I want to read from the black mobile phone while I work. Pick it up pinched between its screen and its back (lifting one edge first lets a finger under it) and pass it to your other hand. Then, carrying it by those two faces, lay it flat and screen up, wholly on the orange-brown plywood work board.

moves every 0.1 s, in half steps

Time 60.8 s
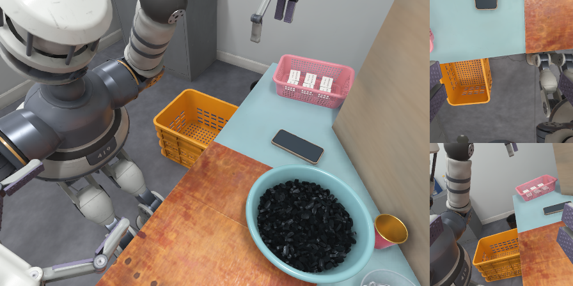C550 R458574290544507589582538457120e369590251 L531572397500600500440500420120e476547376

hold
L503508501498496501500
L507520500496492500490
L514542501490484499500
L522564501486476499489
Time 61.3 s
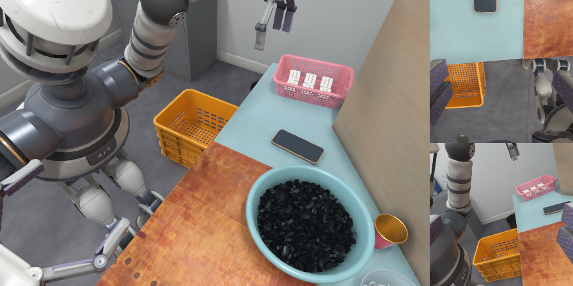C550 R458574290544507589582538457120e369590251 L533578397500600495447496415107e476548375

L527580502483470499500
L530588503480468498493e521520485
L530590503480466498500e524522485
L532592502480464498493e527522490
L532592502480466498500e527522495
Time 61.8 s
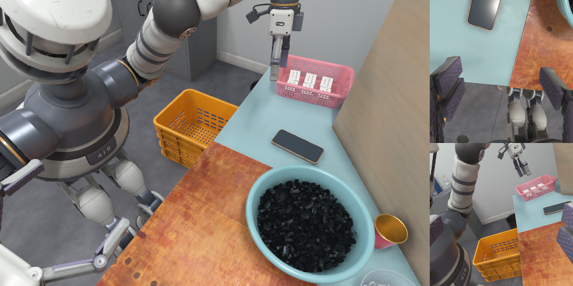C550 R458574290544507589582538457120e369589251 L541601397505598478473480406087e482552373

L533592503480466498492e529524498
L533590503480466498500e532524502
L532592502480464498493e535524504
L532590502480464498500e535526504
L532592502480464498493e539528509
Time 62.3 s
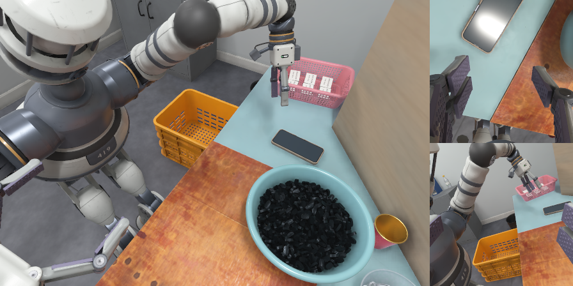C550 R458574290544507589582538456120e369589251 L548621398513593465499465406070e491558373

L531592504480466498500e539528514
L531586504480466498500e540530515
L525574503483472496500
L519554500489478497500
L512532500493486497500
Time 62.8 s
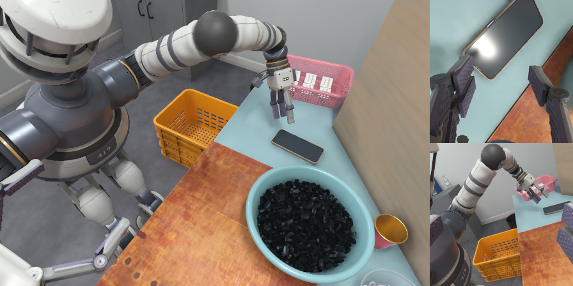C550 R458574290544507589582538456120e369589251 L555641399524587456522451415063e500565377

L507512500497494499497
hold
L500500500
hold
hold
hold
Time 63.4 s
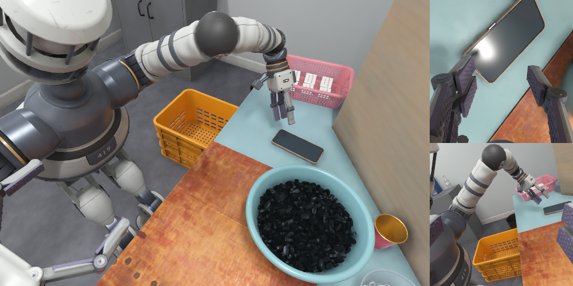C550 R458574290544507589582538457120e369589251 L556643399526586456524450417060e500566378

L504502495497496499460
L508506490496488500460
L514512484493478500460
L518516480490470499475
L522518475487466498500e495512480
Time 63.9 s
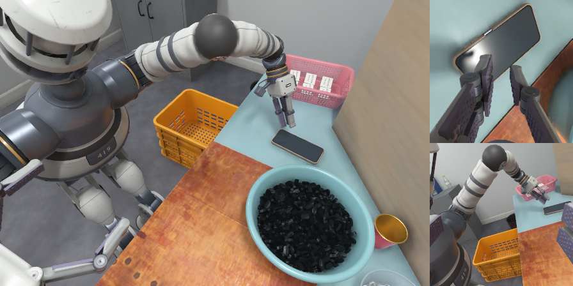C550 R458574290544507589582538457120e369589251 L559646395533583456537445425020e500567376

L524518474487464498500
L525518473487462498500
L525518473487462498500
L524520474487464498500
L521522477488466500500
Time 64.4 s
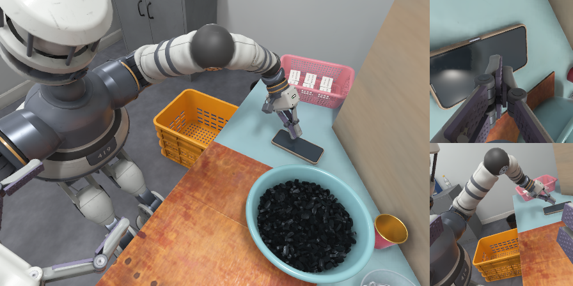C550 R458574290544507589582538457120e369590251 L565651389547578460557438446000e498569371

L519524481492472498500
L515528486494482499500e501520483
L510530489497492499500e507524489
L507530493e510524494
L505524497
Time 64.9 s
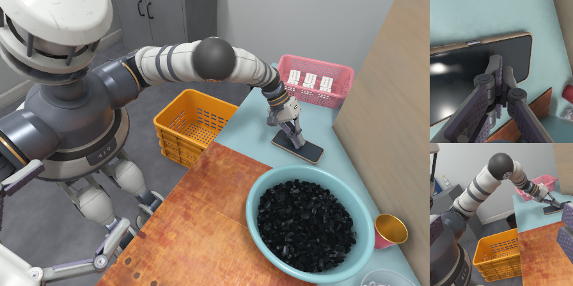C550 R458574290544507589582538457120e369590251 L568658386552577462562436455000e499574368

L503514498
L502506499
hold
hold
L498506501
L493506504500502500500
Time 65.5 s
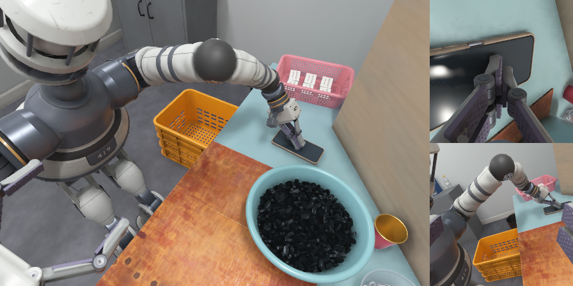C550 R458574290544507589582538457120e369590251 L568658386552576462562435455000e500575368

L478506514500506500500
L460508522499510498500
L446508531499516498500
L438508536499520498500
L429508541497524499500e524498535
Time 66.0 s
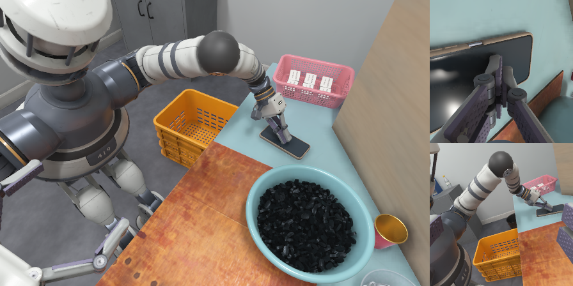C550 R458574290544507589582538457120e369590251 L557658392550574455554433450000e502573372

L421508544496526498500e528504537
L420508545498526497500e530508545
L421508544499526498500e529510548
L422508546497526499500e533512553
L421508547497526499500e533518557
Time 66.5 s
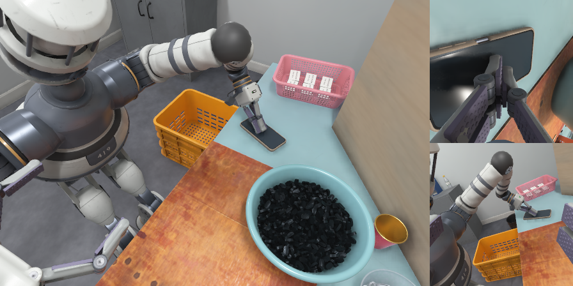C550 R458574289544507589582538457120e369590251 L537658403541570442540429443000e509574384

L421508544496526498500e532522560
L423506543496526498500e525510571
L433506539497524499500e516496575
L441506534497522499500
L456506525500516500500
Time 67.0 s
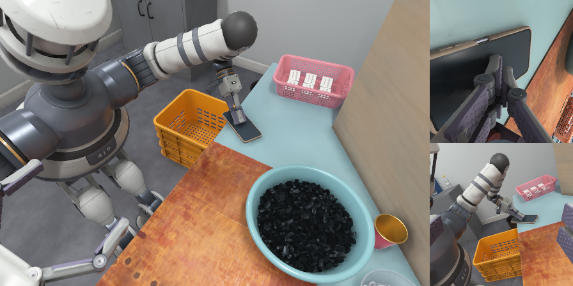C550 R458574290544507589582538457120e369590251 L520658413530566432527425439000e514575401

L468502517
L480492513501504502500
L487482513500502500514
L485474526493502497500
L481472542488502496532e491480574
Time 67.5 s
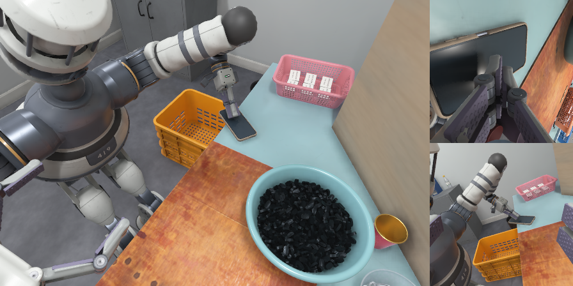C550 R458574289544507589582538457120e369590251 L515655418529565429524424440000e514575407

L477478561484500493500
L471482572481500493540
L469488568481500493526
L475490558482500494500
L484494538488500496500
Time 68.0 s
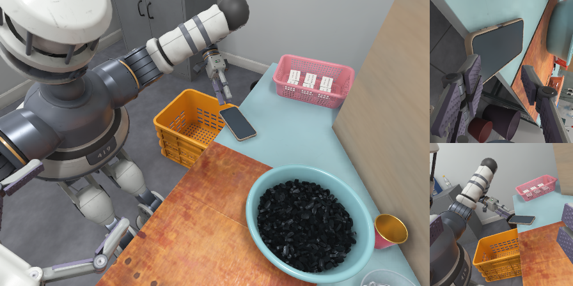C550 R458574290544507589582538457120e369589251 L509651434533551421520414452046e512577431

L491496520
L497498507
hold
hold
hold
L501508497
